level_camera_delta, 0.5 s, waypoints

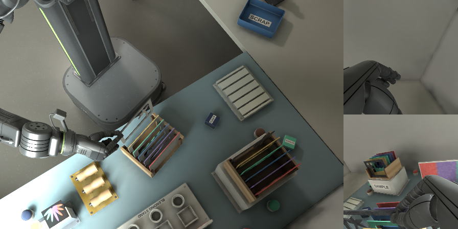R -153 840 258, 62 53 58, 68 2 -73, 0, tips 13 34 105, 14 45 106, 5 36 57, -8 34 51, -18 34 46. L 217 616 662, 46 50 -73, -85 2 -52, 81, tips 13 10 103, 18 -89 104, 3 -89 105, -11 -90 102, -24 -88 86. Base. Camera 1030, -1 94 35, 100 1 0

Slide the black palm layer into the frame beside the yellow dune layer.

R499537500498502500500t501507498i501492497m500500501r501499501l500500500 L500500500500500500500 B500500500
